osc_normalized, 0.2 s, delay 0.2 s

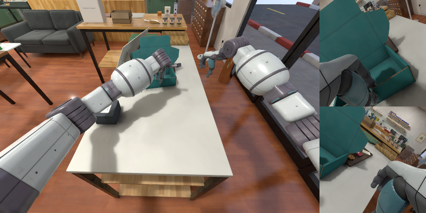R 965 -301 925, 13 3 -99, 96 25 14, 69, tips 21 13 153, 30 103 155, 6 103 154. L 942 -2 861, 8 1 -100, -98 -19 -8, 0, tips 21 -45 153, 29 -66 155, 6 -66 154. Base. Head 0 47. Camera 221 0 1373, 68 0 -73, 0 -100 0

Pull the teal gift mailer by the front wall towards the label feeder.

[0.000, 0.000, 0.000, 0.000, 0.000, 0.000, -0.17, 0.000, 0.000, 0.000, 0.000, 0.000, 0.000, 0.000, 0.000, 0.000, -0.096, 0.009, 0.005, 0.000, 0.000, 0.000, 1.00, 0.000, -0.011, -0.005, -0.003, 0.009, -0.003, 0.000, 0.000, 0.000, 0.000, 0.000, 0.000, 0.000, 0.000]
